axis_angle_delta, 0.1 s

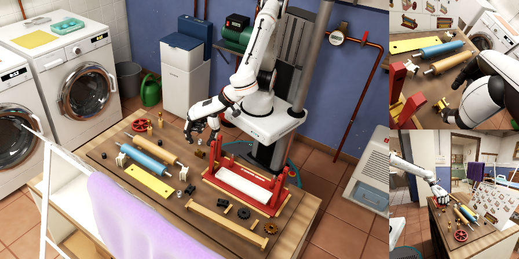R 552 114 90, 6 3 -100, 65 -76 2, 29, tips 21 32 177, 22 102 178, 9 62 105, -14 57 94, -31 56 84. Base. Camera 1182 786 909, -51 -57 -64, -76 65 2

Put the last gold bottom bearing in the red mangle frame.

position: 0.0 -0.1 0.2; rotation: 0.10 -0.07 0.99 14.1; gripper: 2.9; thumb: 0.0 0.0 0.0; index: 0.0 0.0 0.0; middle: 0.0 0.0 0.0; ring: 0.0 0.0 -0.1; little: 0.1 0.0 0.0
base: 0.0 0.0 0.0
